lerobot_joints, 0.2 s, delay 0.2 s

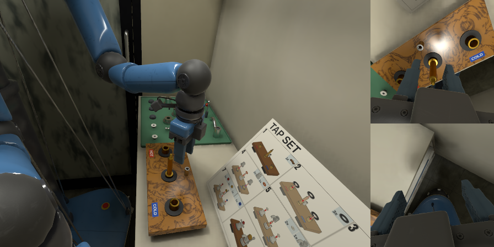R joints 43 -5 121 0 -102 0, 344 -463 132, 18 -16 -97, -68 -73 -1, 94. L joints -41 29 80 0 -108 8, 479 -126 153, 1 -1 -100, -54 -84 0, 40. Torso joints 792. Base. Camera 433 -507 511, 8 83 -56, 99 -2 11
{"right_j1.pos": 43.4, "right_j2.pos": -5.0, "right_j3.pos": 121.3, "right_j4.pos": 0.5, "right_j5.pos": -102.0, "right_j6.pos": -0.5, "right_grip.pos": 100, "left_j1.pos": -40.6, "left_j2.pos": 29.3, "left_j3.pos": 79.7, "left_j4.pos": -0.1, "left_j5.pos": -108.2, "left_j6.pos": 8.1, "left_grip.pos": 42, "t1.pos": 791.9, "forward.pos": 0.0, "left.pos": 0.0, "turn_left.pos": 0.0}

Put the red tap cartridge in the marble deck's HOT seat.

{"right_j1.pos": 43.4, "right_j2.pos": -5.0, "right_j3.pos": 121.3, "right_j4.pos": 0.4, "right_j5.pos": -102.0, "right_j6.pos": -0.4, "right_grip.pos": 100, "left_j1.pos": -30.6, "left_j2.pos": 22.4, "left_j3.pos": 90.1, "left_j4.pos": -0.3, "left_j5.pos": -111.2, "left_j6.pos": 6.1, "left_grip.pos": 42, "t1.pos": 791.9, "forward.pos": 0.2, "left.pos": 0.0, "turn_left.pos": 0.0}
